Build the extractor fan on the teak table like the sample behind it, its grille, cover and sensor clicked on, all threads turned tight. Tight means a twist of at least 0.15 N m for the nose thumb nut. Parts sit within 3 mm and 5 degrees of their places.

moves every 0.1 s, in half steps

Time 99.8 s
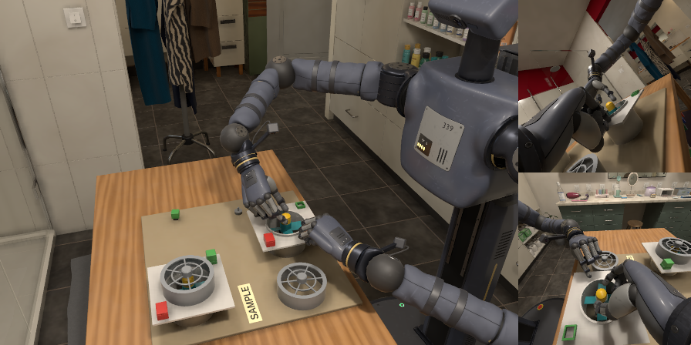C531 R514662473561579496492500400020t515522624i515572625m506543574r490540566l479539560e515606571 L527666459449564557543577453000t521456580i517452625m506456574r490460566l478461560e630668383

R498520501500492487500
hold
hold
hold
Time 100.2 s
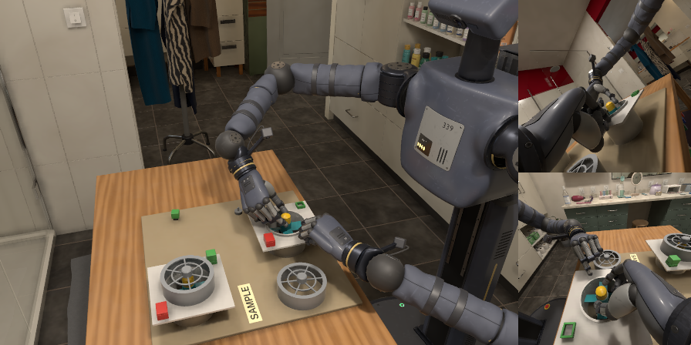C531 R514663473564577497495500400020t515522624i515572625m506543574r490540566l479539560e514610568 L527666459449564557543577453000t521456580i517452625m506456574r490460566l478461560e630668383

R500500500
Rt501505500i500497500
Ri500496500
R502500499t500505500
Rt500504500i500496500
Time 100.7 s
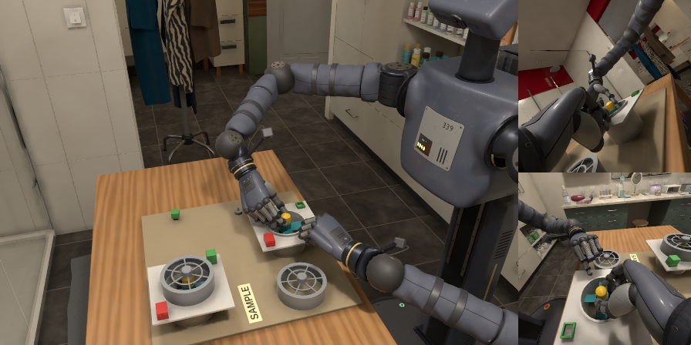C531 R514663473564577497495500400014t515527624i516569625m506543574r490540566l479539560e514610568 L527666459449564557543577453000t521456580i517452625m506456574r490460566l478461560e630668383

Rt500504500i500496500
Rt500504500
Rt500499500i500496500
Rt500506499i500495499
Rt502521493i503481494m500500498r500500498l500500498
